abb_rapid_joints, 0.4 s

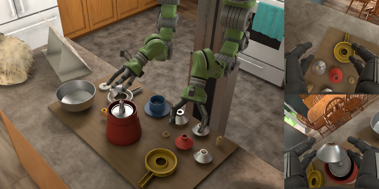R joints -34 -4 51 84 118 94 -58, 624 0 265, 87 -8 -49, -33 -83 -46, 74, tips 18 -45 147, 18 45 146, -18 46 147, -18 -46 147. L joints 14 -27 86 72 139 110 -119, 562 344 240, 59 25 -77, 38 -93 -1, 93, tips 18 55 147, 18 -54 147, -18 -54 147, -18 54 147. Torso joints 797. Base. Camera 1249 840 1057, -53 -57 -63, -72 69 -1
T_ROB_R: MoveAbsJ [-33.7,-4.4,51.4,84.0,117.9,94.3,-57.9], vmax, fine, tool0;
T_ROB_R: g_MoveTo 74.4;
T_ROB_R: Set_thumb [18.5,-45.3,146.6];
T_ROB_R: Set_index [18.4,45.2,146.3];
T_ROB_R: Set_middle [-18.4,45.6,146.6];
T_ROB_R: Set_ring [-18.4,-45.9,146.6];
T_ROB_L: MoveAbsJ [14.1,-27.5,85.8,71.6,139.2,109.7,-119.4], vmax, fine, tool0;
T_ROB_L: g_MoveTo 92.6;
T_ROB_L: Set_thumb [18.5,54.5,146.8];
T_ROB_L: Set_index [18.4,-54.1,146.7];
T_ROB_L: Set_middle [-18.4,-53.7,147.1];
T_ROB_L: Set_ring [-18.4,54.0,146.7];
Set_torso [796.8];
Set_base [0.0,0.0,0.0];

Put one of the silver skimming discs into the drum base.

T_ROB_R: MoveAbsJ [-36.6,-9.3,46.0,88.5,115.5,76.5,-54.7], vmax, fine, tool0;
T_ROB_R: g_MoveTo 74.9;
T_ROB_R: Set_thumb [18.5,-44.9,146.6];
T_ROB_R: Set_index [18.4,44.7,146.2];
T_ROB_R: Set_middle [-18.4,38.0,146.5];
T_ROB_R: Set_ring [-18.4,-38.2,146.7];
T_ROB_L: g_MoveTo 93.2;
T_ROB_L: Set_thumb [18.5,54.8,146.8];
T_ROB_L: Set_index [18.4,-54.4,146.7];
T_ROB_L: Set_middle [-18.4,-54.1,147.0];
T_ROB_L: Set_ring [-18.4,54.4,146.6];
Set_base [0.0,0.1,0.0];
